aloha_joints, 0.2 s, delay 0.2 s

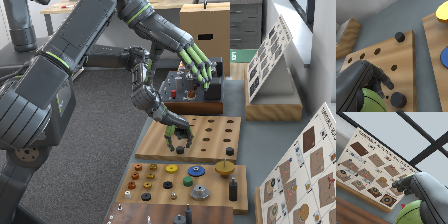R joints 131 65 -85 105 -92 104 -129, 422 -338 452, 0 0 -100, 97 -26 0, 96, tips 15 -12 123, 21 106 124, 4 106 125, -13 107 122, -28 104 102. L joints 70 35 -96 120 30 -91 103, 433 101 45, 1 -1 -100, -97 -24 0, 24, tips 15 -20 124, 15 -75 125, 6 -43 74, -10 -41 66, -21 -39 59. Torso joints 437. Base. Camera 399 -1087 735, 0 91 -42, 100 -3 -7
[1.217, 0.604, -1.669, 2.100, 0.527, -1.596, 1.800, 0.25, 0.015, -0.020, 0.124, 0.015, -0.075, 0.125, 0.006, -0.043, 0.074, -0.010, -0.041, 0.066, -0.021, -0.039, 0.059, 2.285, 1.135, -1.483, 1.838, -1.614, 1.821, -2.245, 1.00, 0.015, -0.012, 0.123, 0.021, 0.106, 0.124, 0.004, 0.106, 0.125, -0.013, 0.107, 0.122, -0.028, 0.104, 0.102, 0.437, 0.000, 0.000, 0.000]

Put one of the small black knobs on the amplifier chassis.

[1.209, 0.605, -1.673, 2.093, 0.515, -1.588, 1.802, 0.21, 0.015, -0.025, 0.124, 0.015, -0.071, 0.125, 0.006, -0.043, 0.074, -0.010, -0.041, 0.065, -0.021, -0.039, 0.059, 2.285, 1.135, -1.483, 1.838, -1.614, 1.821, -2.244, 1.00, 0.015, -0.012, 0.123, 0.021, 0.106, 0.124, 0.004, 0.106, 0.125, -0.013, 0.107, 0.122, -0.028, 0.104, 0.102, 0.437, 0.000, 0.000, 0.000]
